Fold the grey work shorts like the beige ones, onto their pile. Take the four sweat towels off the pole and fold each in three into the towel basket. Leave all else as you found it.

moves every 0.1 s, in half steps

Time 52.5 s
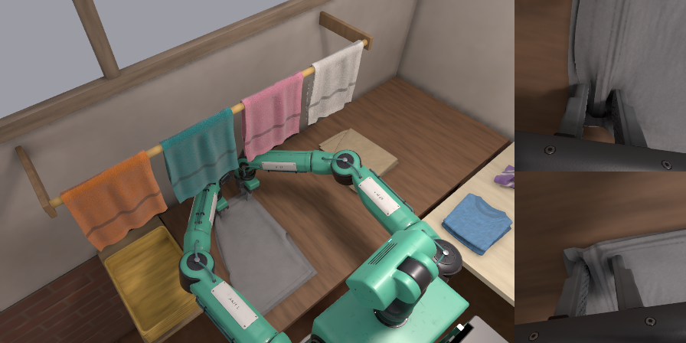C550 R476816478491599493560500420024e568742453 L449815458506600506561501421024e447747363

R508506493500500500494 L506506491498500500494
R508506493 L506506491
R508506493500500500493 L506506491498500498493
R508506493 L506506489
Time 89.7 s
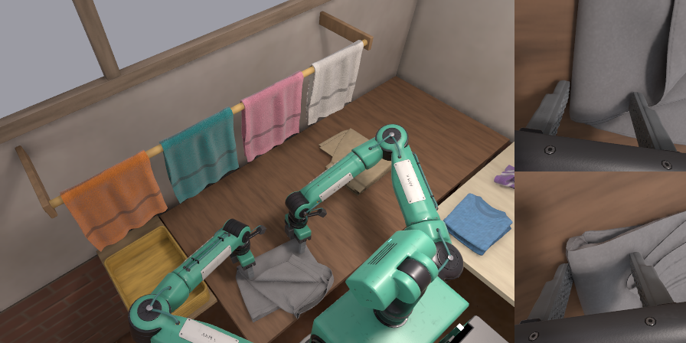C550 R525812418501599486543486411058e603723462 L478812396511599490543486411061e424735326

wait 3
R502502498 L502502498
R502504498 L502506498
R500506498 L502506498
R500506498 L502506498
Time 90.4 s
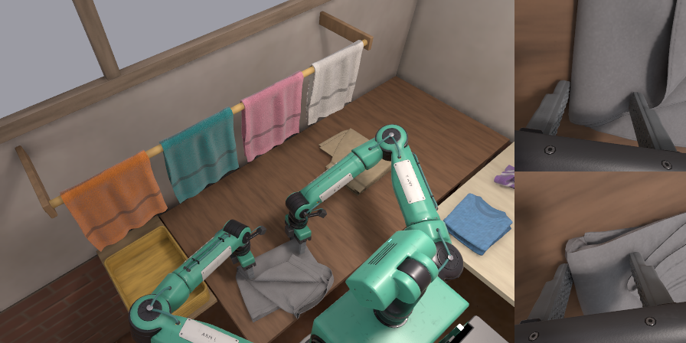C550 R525813418501599486543486411058e603723462 L478813396511599490543486411061e424736326

R501506496 L502506498500500502497
R503506497 L502506498
R502506498 L502506498
R500506498 L501506496500500500496
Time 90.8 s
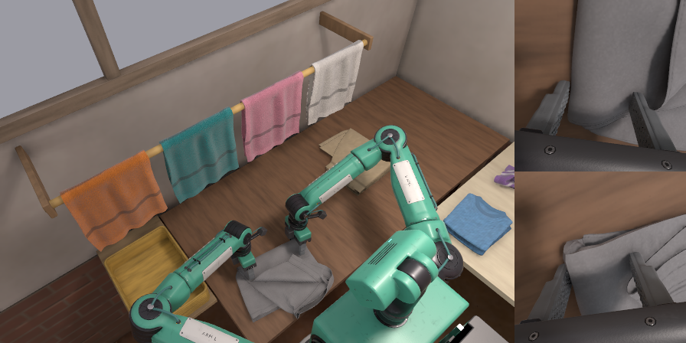C550 R526814417501599486543486411058e603724462 L478815396510599490543486411061e424736327

R500506498 L501506496500500500508
R500506498 L502506498
R502506498 L502506498500500500503
R502508498
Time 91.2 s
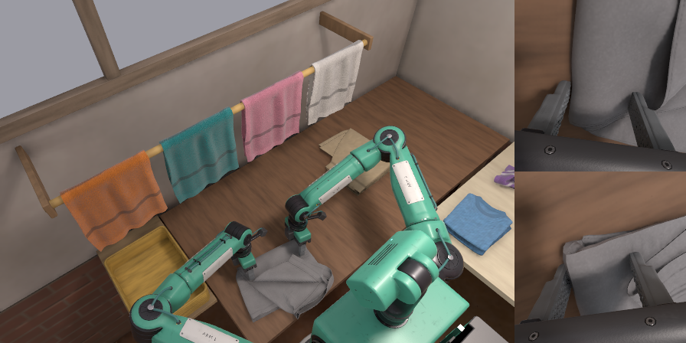C550 R525815417501599486543487411058e602725462 L479815395510599490543487411059e424737326

R502508498
R502508498498502498503 L500504500
R502506498498502498503
R502506500498500500490 L500506500500500498491
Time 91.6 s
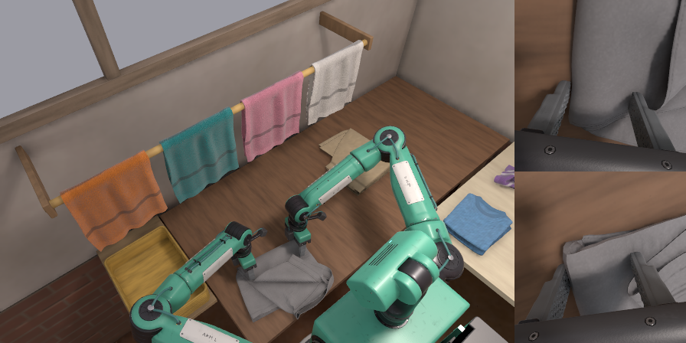C550 R525815417502599486542486410060e602725462 L479815395510599490543487411060e424737326

R502506498498500500490 L502506498
R503506495498500500490 L503504495500502500496
R504504491 L504504493
R506504491500500500492 L504504491498500500491
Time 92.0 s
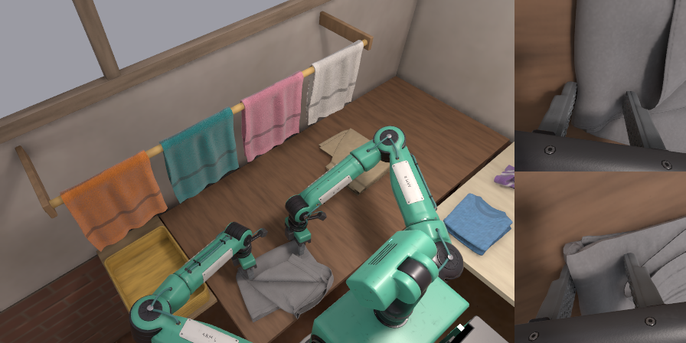C550 R526816417501599485542486411047e602725462 L479815395510599491542487410047e424737326

R506504491 L504502491
R506504493500500500494 L504504493500500500496
R506504491 L504504493
R504504491500500500492 L504504493500500500492
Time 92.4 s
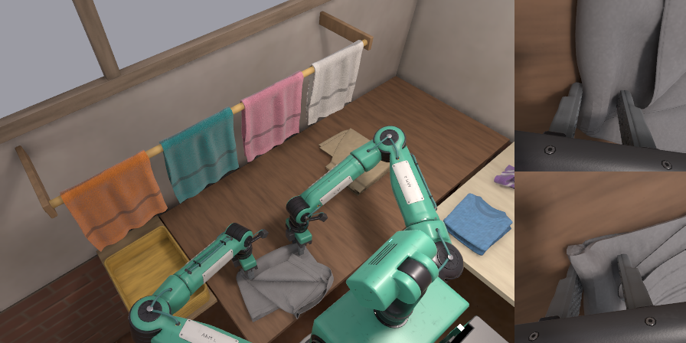C550 R526815415501599485542486411035e602725462 L480815394511599490543486411035e424737326

R504504491 L504504491
R506506493500500500493 L502504492502500500493
R506504491 L502504492
R506506493500500500492 L502506492500500500490
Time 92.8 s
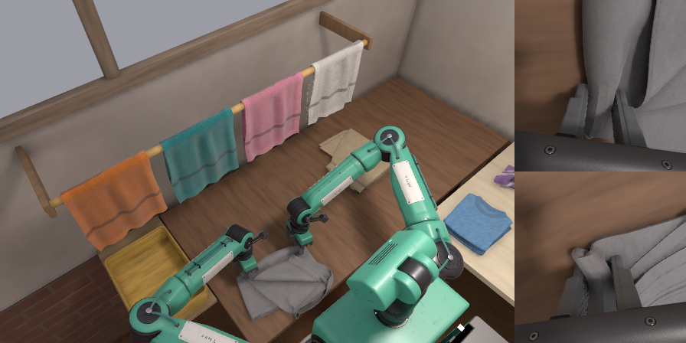C550 R527815414501599485542486411022e602724462 L480815393511599491543487410023e423737324

R506506491 L504504491
R506506493500500498492 L502506490500500502491
R506504491 L502504490500500502491
R506506491500500498493 L502506490500500502493
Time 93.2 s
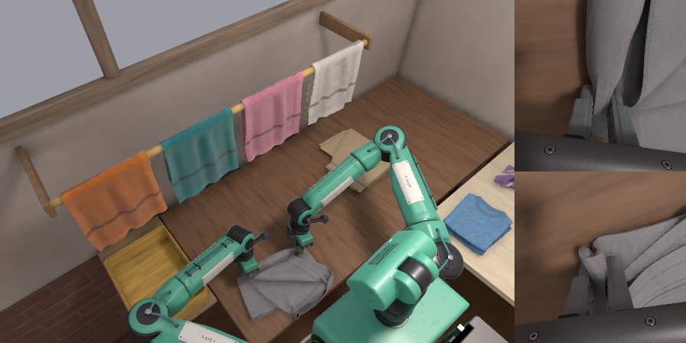C550 R527815413501599485542486411013e602724462 L481814392511599491543487410014e423737324

R508506491500500500494 L502506490498500502493
R508506491500500500495 L502506492498500500494
R508506493500500498495 L501506494500500500494
R505506497500500498495 L499506496500500502494
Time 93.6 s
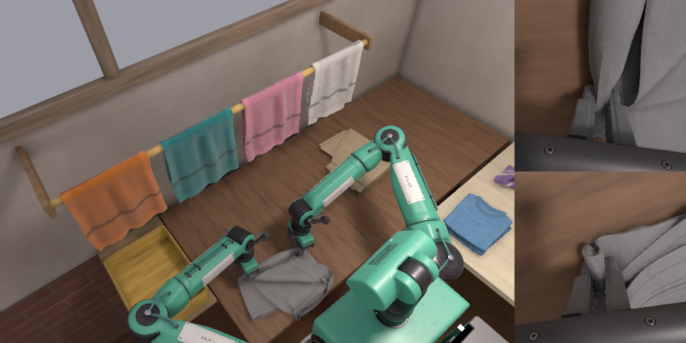C550 R527814412501599485543486411009e602724462 L481814391511599490542487410011e423737323

R505506497 L499506496
hold
hold
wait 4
R505496497498500498500 L499496496498500500500
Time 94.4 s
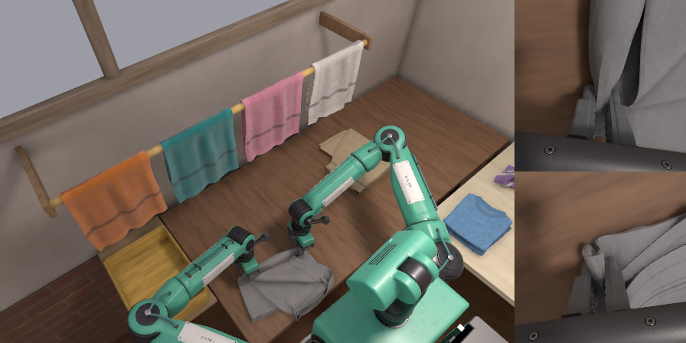C550 R528814412501599485543486411009e602724462 L481814391510599490542487410010e423736323

R507482497 L497484493
R505466497497500497500 L497470493496500499500
R504454499497500497500 L497456493494498499500
R504448499497500497500 L497450493
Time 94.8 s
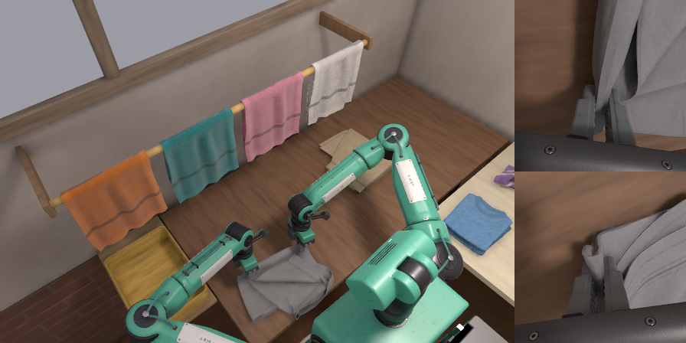C550 R528807412502598483542483411008e604722462 L481807390512599488543484411010e423734322

R505448497 L498448491
R505448495502500500500 L500448490e501470488
R506446493504500501500 L500448490502500502500
R508446490504500501500e508464490 L503448488503500503500
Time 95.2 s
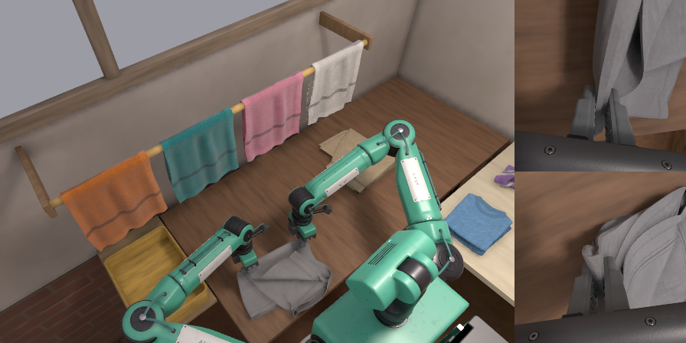C550 R528796411502599484542484411008e606717460 L481796388511599489543485411010e423729320

R509448488504500501500 L503448486
R509448488504500501500 L503448486503500503500
R511448488504500501500 L505448487
R511446488504500501500 L505448487503500503500
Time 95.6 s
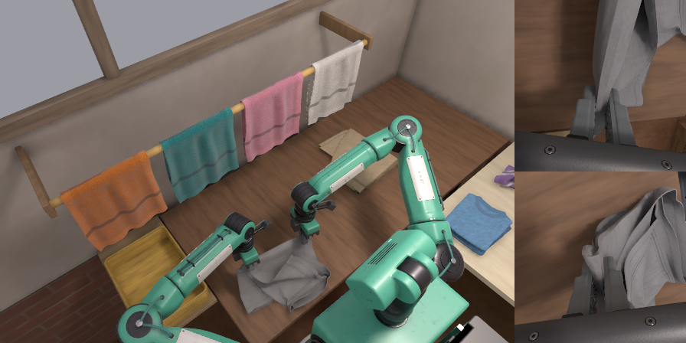C550 R529786408501599487543487410008e608710458 L482786386510599491543488411010e423724316

R509446488504500501500 L505448487
R506446489503500503500 L504448489503500503500
R508446491505500503500e513470486 L504446491503500503500e505470487
R508446491e512468484 L504446491503500503500
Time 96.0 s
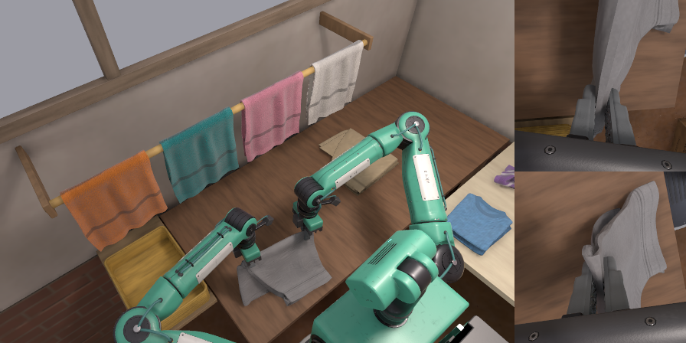C550 R530775406500599490543491410008e611704456 L483775384509599494543491410010e424719313

R508446491506500501500 L502446490503500503500
R506448493506500501500 L502448492505500503500
R506446493505500503500 L502446492505500503500
R506444493503500503500 L504446493505500503500
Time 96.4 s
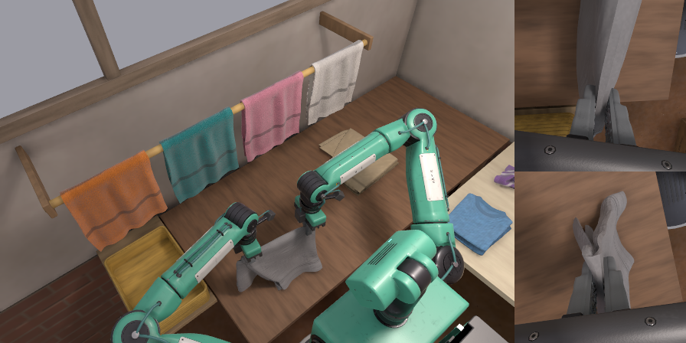C550 R531765405498600493543495410008e613698453 L484765382507600498543495410010e425714310

R508446493505500503500 L504446493
R506446493 L502446492503498503500e509472488
R505446495506500501500 L502448492505500503500
R505456495 L501456494
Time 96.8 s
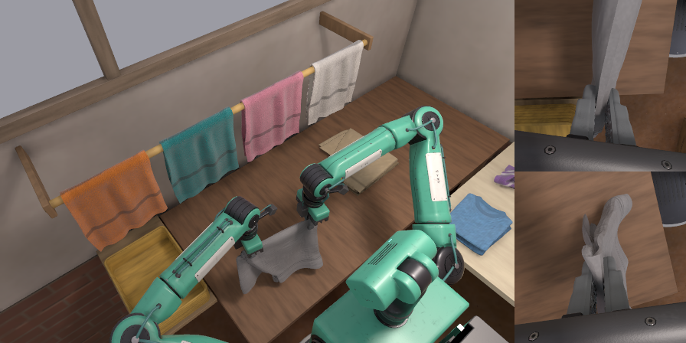C550 R531754404497600497543498410008e615693450 L485754381505600501543499410010e426709307

R505468497503500503500 L501466496502500502500
R504482499 L500482498
R504490499
hold
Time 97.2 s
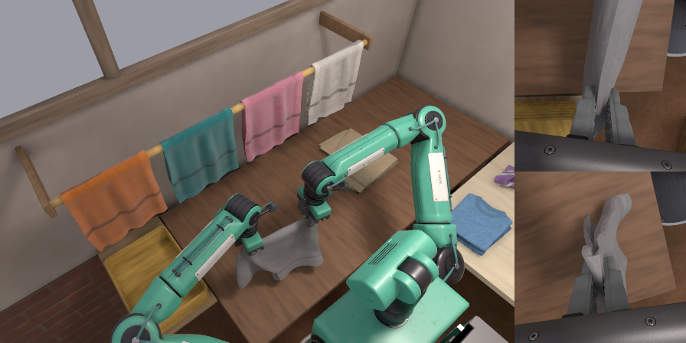C550 R531751403496600497543499410008e615692449 L485751381505600501543499410010e427707307

hold
hold
hold
hold
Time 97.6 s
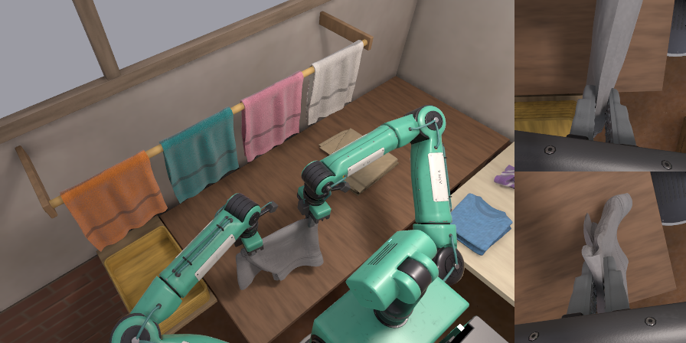C550 R531751403496600497543499410008e615692449 L485751381505600501543499410010e427707307

hold
hold
hold
hold
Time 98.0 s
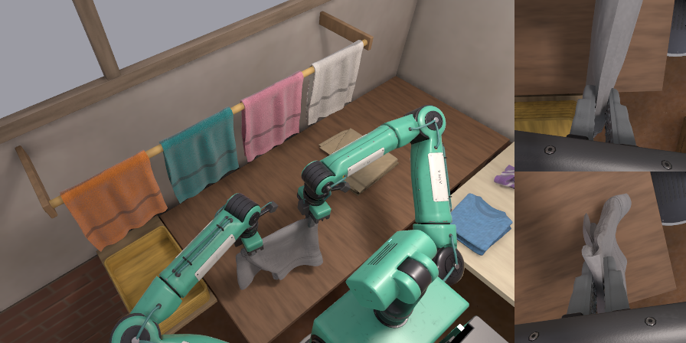C550 R531751403496600497543499410008e615692449 L485751381505600501543499410010e427707307

hold
hold
hold
hold
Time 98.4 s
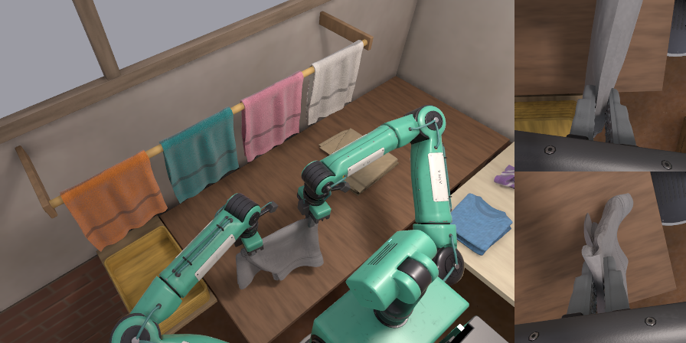C550 R531751403496600497543499410008e615692449 L485751381505600501543499410010e427707307

hold
hold
hold
hold
hold
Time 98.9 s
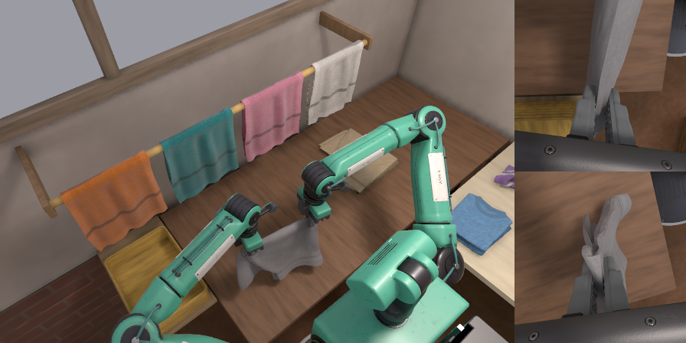C550 R531751403496600497543499410008e615692449 L485751381505600501543499410010e427707307

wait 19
L500496498
hold
hold
hold
R507498504500506500500 L499498512502504500500
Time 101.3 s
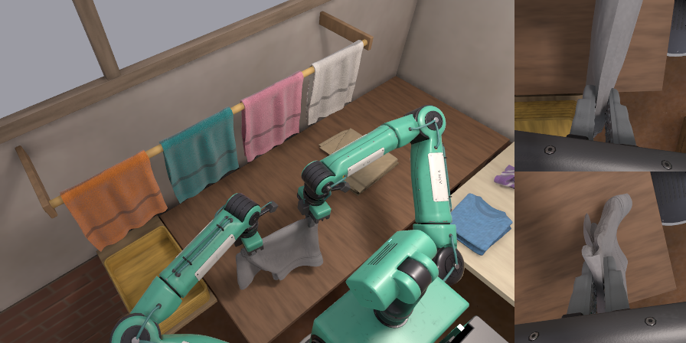C550 R531751403496600497543499410008e615692449 L485751381505600502543499410010e427707307

R510498508500510500500e513494497 L498496526502510500500
R516496514500516500500e521494496 L501496543500516500500
R519494514502522500500 L500496555500520500500
R523496517502524500500 L503496562502522502500
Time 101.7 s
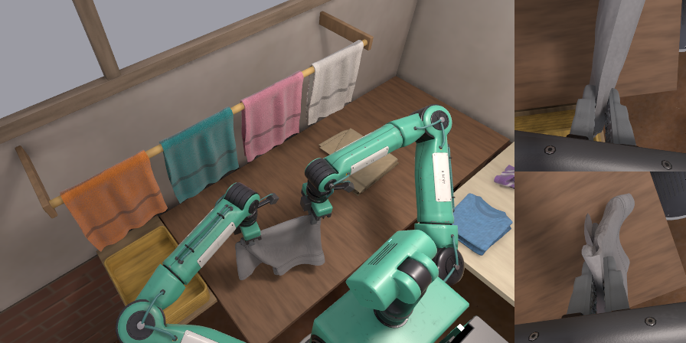C550 R534751406496600498531499405008e619690448 L484751391505600501531499405010e428708315

R523496517502524500500 L505496562502522502500
R523496517500524500500 L507496561502524500500e519500553
R523496515500524500500 L508496559502524500500
R523498515502524500500 L513496556502524500500
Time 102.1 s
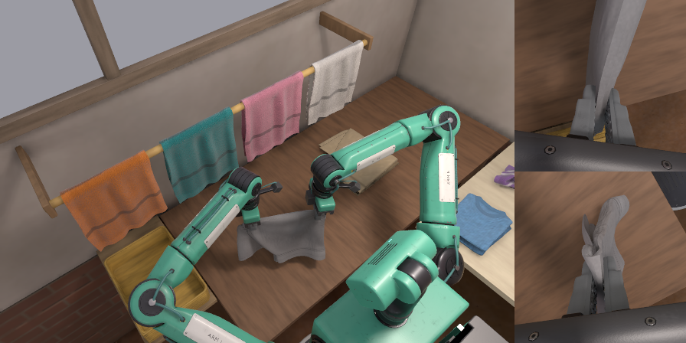C550 R538751410495600499514499401008e625691448 L486751404505600501515500401010e432708326

R523498515502524500500 L515498552502522500500
R523496515500524500500 L520498549502522500500
R523496515500522500500 L525496546502524500500
R524498513502522500500e530498494 L529496545502524502500e528498551
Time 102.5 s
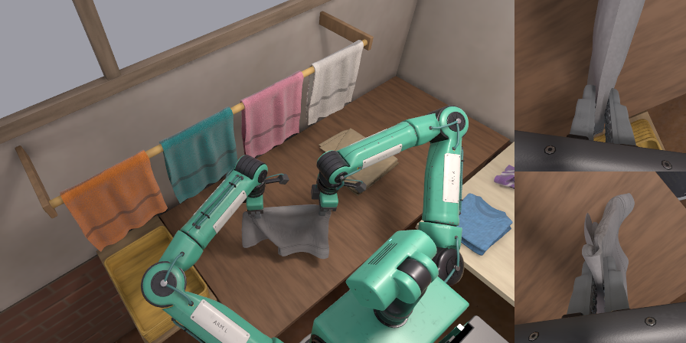C550 R543751414495600500498500400008e631692447 L491751415506600500498500400010e437709337

R527498510502522500500 L534498544502522502500e532496550
R527498506500522500500 L536500542500522500500e532502550
R530500502500522500500 L538500543500522498500e534506550
R533502501500522500500 L539502545500522500500
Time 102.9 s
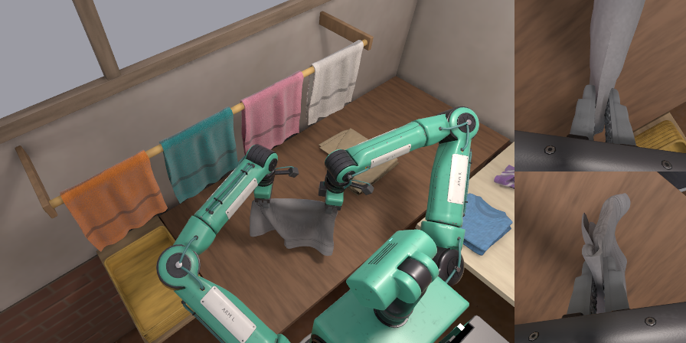C550 R549751416495600501482500402008e638691446 L498751425505600499482500402010e444709347

R533502501500522500500 L542502544502522500500
R533504501500522500500 L540502541502522500500
R530504502500522500500 L538504541502522500500
R530504504502522500500 L538506541500522500500e542506544
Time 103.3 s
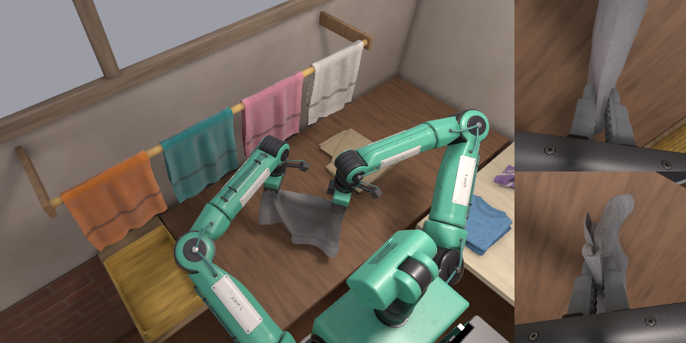C550 R555753417495600502467500406008e645693445 L507752434505600499467500406010e452710358

R527506508502522498500 L536506540500520500500
R524508513502518498500 L532508540504516499500
R523512519507514497500 L530514539507514495500
R522520523509510496500 L529520539509512496500
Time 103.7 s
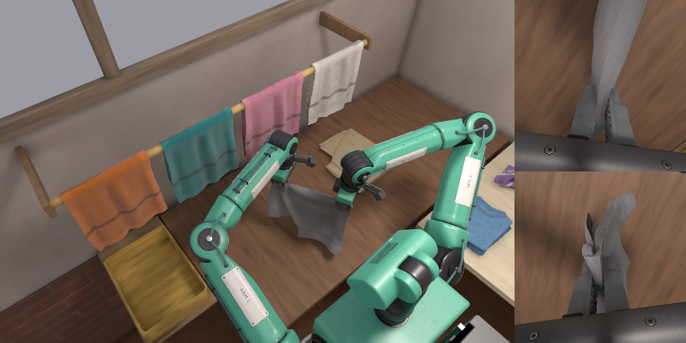C550 R561755421497600505455503411008e650695445 L514755444506600500456503410010e460713366

R524528523509510494500e510508500 L531528537511510494500
R524534523511510494500e510508500 L529534537511508494500
R523534525511510494500e508510502 L529536537511508494500e518524522
R523534527512508492500 L529534539513510495500e518526522
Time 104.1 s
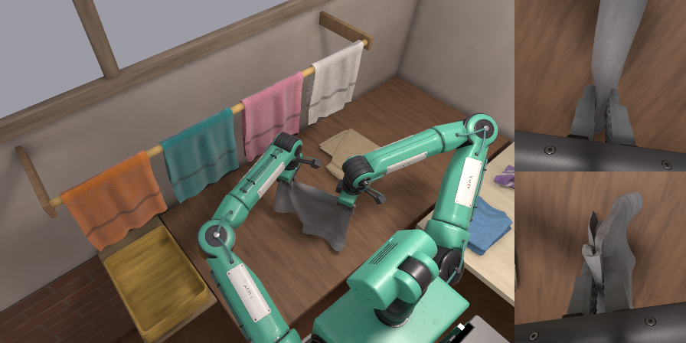C550 R565763427502599513450512414008e653697445 L520763452510599507451512414010e464718370

R523532527512508492500 L530530541514510493500e516528520
R523530527514508493500 L528530541514508491500e514532519
R523528527514508491500 L528528541514508491500e515530517
R522528529514508491500 L528526541514508491500
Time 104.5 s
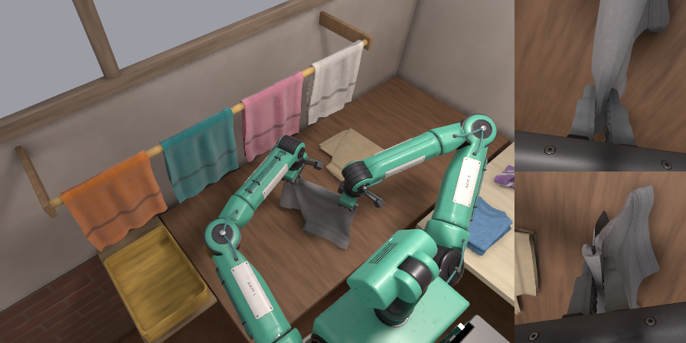C550 R570770433509597521446523419008e654699446 L527770462517597516446522419010e467723374

R520526529514508491500 L528526543514508491500
R520526531514508491500 L528528543514508491500
R520528531515508489500 L526528542515508489500
R518528532515508489500 L526528542515508489500
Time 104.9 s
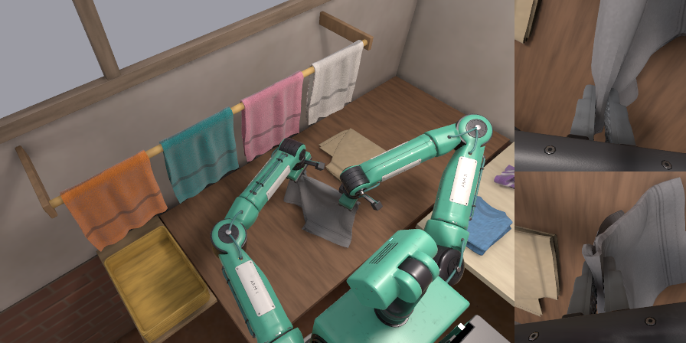C550 R575777440517594530444534425008e652701447 L532776471525594524444534424010e471731378

R518526532514508491500e489516514 L524526542516506491500
R515520526512506492500e494526517 L520520533514504493500
R511514517509504494500e495522515 L516512522509504494500
R505506507 L506504511
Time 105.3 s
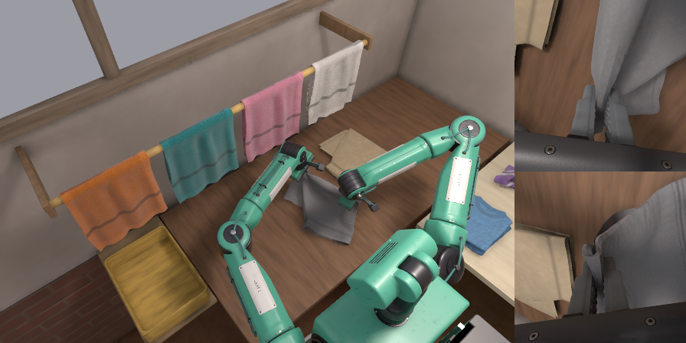C550 R577781446523591536443542429007e651705450 L536781478530591530443542429010e474737381

hold
hold
L501496496
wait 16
R497498495 L495498495 B501500499
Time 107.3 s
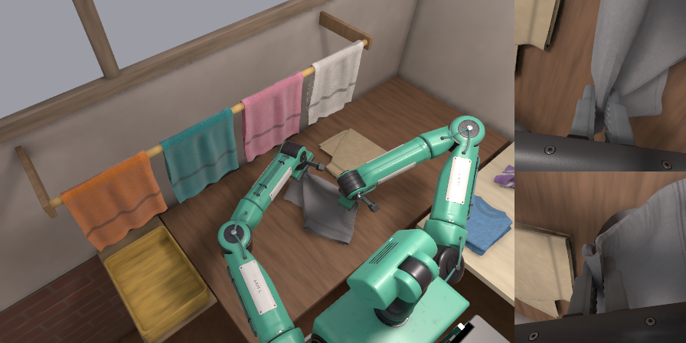C550 R577781446523590536443542429007e651705450 L536781478530591530443542429010e475737381

R490498492 L486498489 B502499495
R480496488502496500500 L475498482502496500500e476494489 B503497491
R475496484500494500500 L468496477500494500500e465494480 B505495487
R471498482500494500500 L463496472500494500500e460494477 B506495483
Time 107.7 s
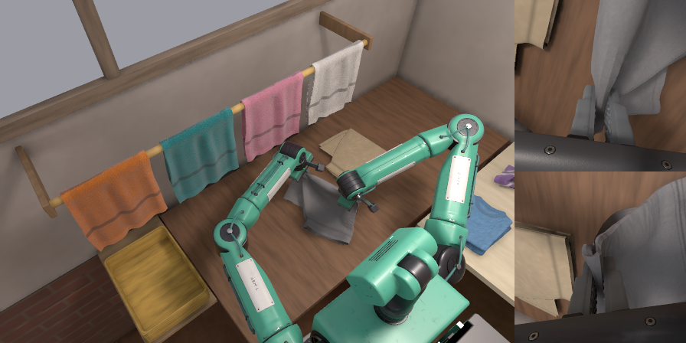C550 R577781446523590536443543429007e649703451 L536781478530591530443542429010e471736383

R465498480500494500500 L455498470500494500500 B507494480
R462498478502492500500 L452498467500492500500 B508494480
R460496475502492500500 L452494465500492498500 B508493479
R464498478500492500500 L454498468500492498500 B507494480
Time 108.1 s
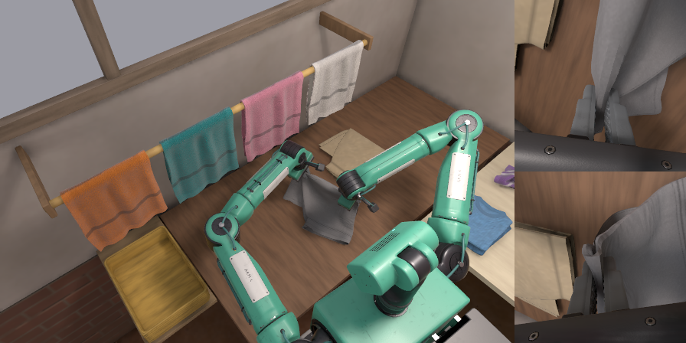C550 R577781446523590536443543430007e648700452 L536781479530590530443542429010e465736387

R468498479500492500500 L458498468500494500500 B507494482
R472498480500494500500 L465496472500494500500e468494479 B506495484
R479498485500496500500 L472496480500496500500 B505496488
R486496489 L483496486502498500500 B503498492
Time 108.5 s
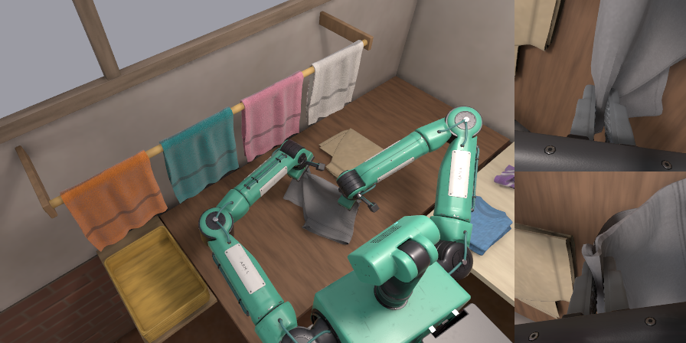C550 R578781446523590536443542430007e647698454 L537781479530591530443542429010e461734391

L490498492 B501499496
R495498495 L495498495500498500500
R495498495502498500500 L493496492 B501499498
R493498494 L490498492 B502499496
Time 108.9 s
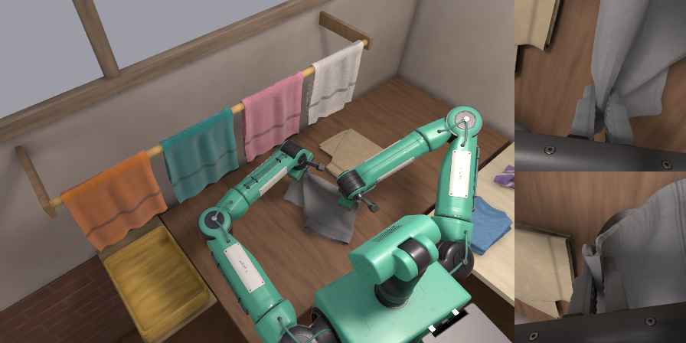C550 R577781446523590536443543430007e647698454 L537781478530591530443542429010e460734392

R489498494500498500500e486492499 L486498491502498500500 B503499494
R486498491500498500500 L482498488 B503498493
R482496488500496500500 L477496483500496498500 B503497491
R481496486500496500500 L476498480500496498500 B504497490
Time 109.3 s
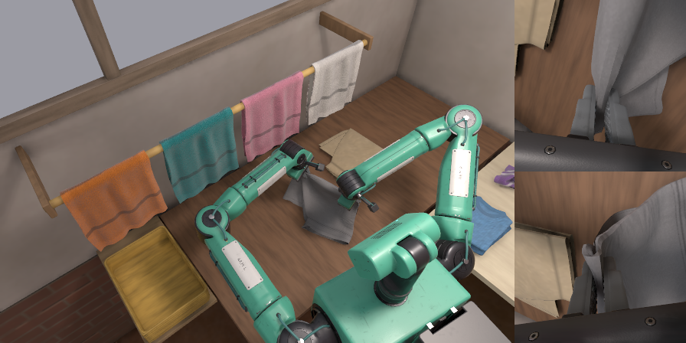C550 R577781446523590536443542430007e647697454 L536781479530590530443542429010e458734393

R479498485502496500500 L474498480500496500500 B504496488
R475498484502496500500 L470498479500496500500 B505496487
R475498484500494500500 L466498476500494500500e472494478 B505496486
R473498482500494500500 L463496474502494500500 B506495484
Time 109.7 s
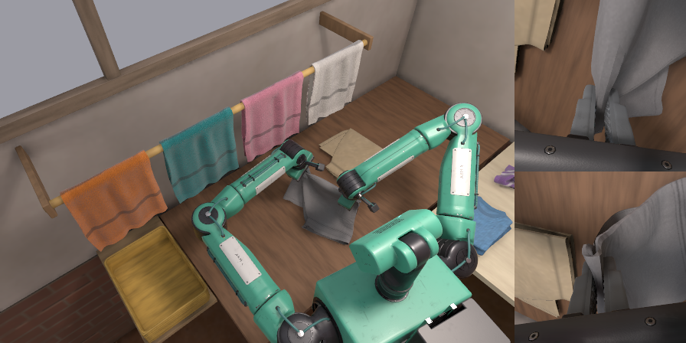C550 R577781446523590536443542430007e646695454 L536781479530591530443542429010e455734396

R471498482500494500500 L463496474502494500500 B506495484
R469496481500494500500 L463496474500494500500 B507495483
R467498481500494500500 L459498473500494500500 B507495483
R467498481502494500500 L459498471500494500500 B507494482
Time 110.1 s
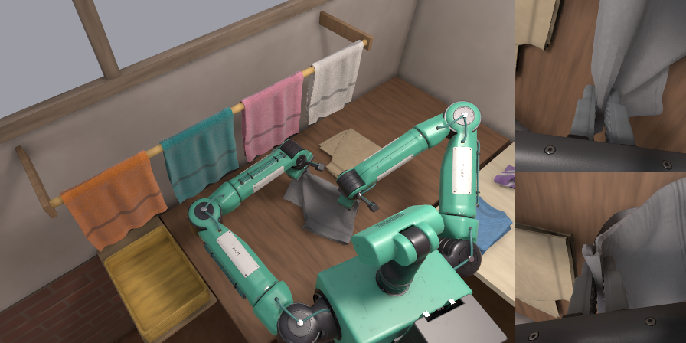C550 R577781446523591536443542430007e645694455 L536781479530590530443542430010e452734400

R469498481502492500500e459490499 L459498471500492500500e466496468 B506494482
R470498479500492500500 L459496471500492500500 B506495482
R468498479500494500500 L459496471500494500500 B507495482
R467498481500494500500 L459498471500494500500 B507495483
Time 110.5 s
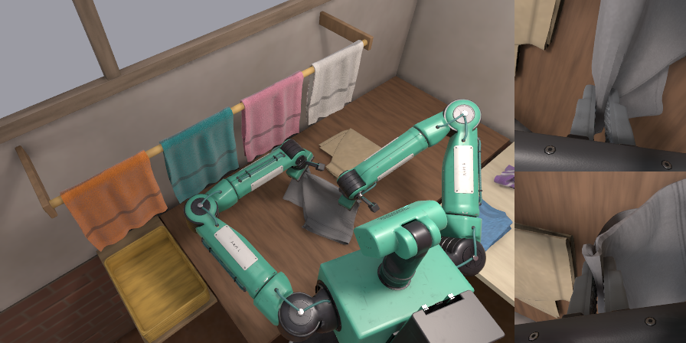C550 R577781446523590536443542430007e644693455 L536780479530591530443542429010e449733403

R469498483500494500500 L461500473500494500500 B506494483
R471498482502494500500 L465498474502494500500 B506495484
R475496482502494500500 L467498474502494500500 B506495485
R475498484500494500500 L466498476500494500500e473498472 B506496485
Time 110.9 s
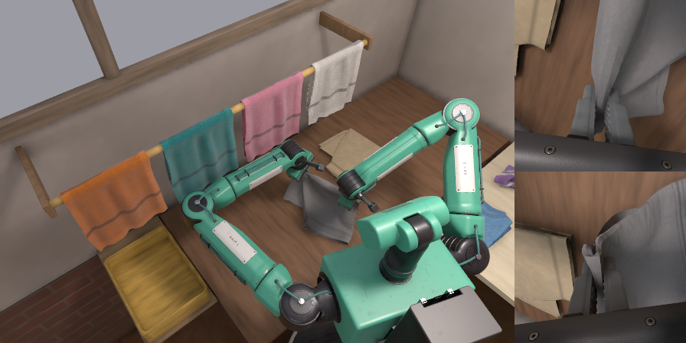C550 R577781446523590536443543430007e644692456 L536781479530590530443543430010e446733406

R476498487500494500500 L470498479500496500500e477496475 B505496486
R479498485 L474496480500496500500 B505496488
R483498486500496500500 L476498480500496500500 B504496489
R486498489500496500500 L481498486500496500500 B503497491
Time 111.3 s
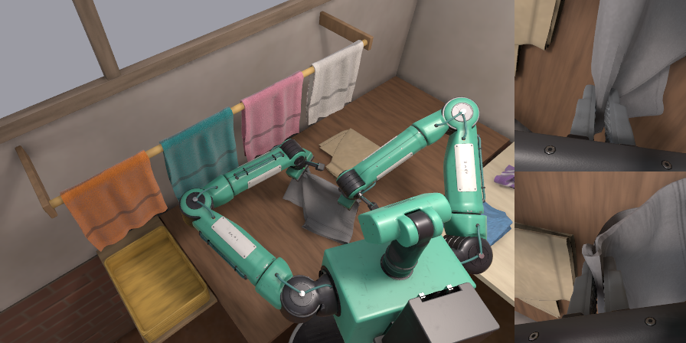C550 R578781446523590536443543430007e643692456 L537781479531590530443542430010e445733408

R488498491 L484498488 B503498492
R490498492502498500500 L488496489502498500500 B502498494
R493498494 L489498494 B502499495
R497498495 L495498495
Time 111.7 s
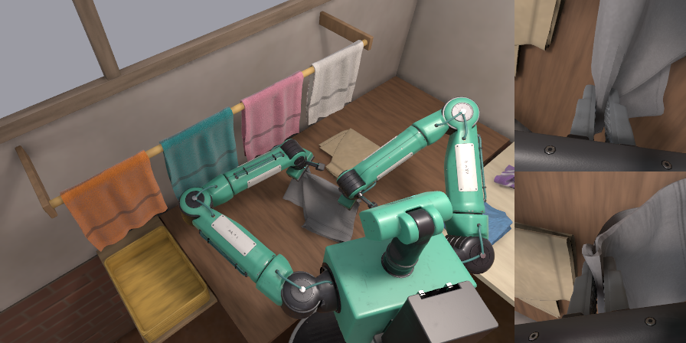C550 R578781446523590536443543430008e644692456 L537781479530590530443542430010e445733410

R499498496500500500500 L499498496500500500500
L498498498
L498496498 B500499499
R500498498 L498496498 B500499498
